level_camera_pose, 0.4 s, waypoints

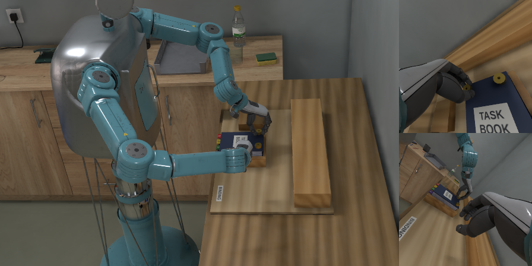R 32 1137 1405, 11 94 33, 29 -35 89, 21, tips 15 29 125, 24 64 126, 6 65 125. L 97 1205 1672, 0 100 0, -97 0 -25, 14, tips 17 -33 124, 24 -59 125, 6 -63 125. Base. Camera 2138, -6 58 81, 99 10 0
R508784601511594533529465589021t500500500i500500500m500500500 L524801668500600500403500475014t500500500i500500500m500500500 B500500500

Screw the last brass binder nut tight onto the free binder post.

R508784601511594533529466589021t499500500 L524801668500600500421500561000t499486495i499506498m500506498
